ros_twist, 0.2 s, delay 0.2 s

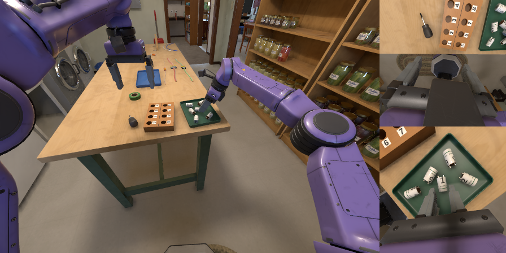R 678 -94 35, 15 41 -90, 94 -33 0, 30. L 567 153 209, 0 0 -100, 0 -100 0, 94. Camera 133 -4 411, 74 -3 -68, -5 -100 0

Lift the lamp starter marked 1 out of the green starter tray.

right_twist: {linear: {x: -0.001, y: 0.004, z: -0.011}, angular: {x: 0.00, y: 0.00, z: 0.00}}
right_gripper: {position: 0.000}
left_twist: {linear: {x: 0.000, y: 0.000, z: 0.000}, angular: {x: 0.00, y: 0.00, z: 0.00}}
left_gripper: {position: 0.094}
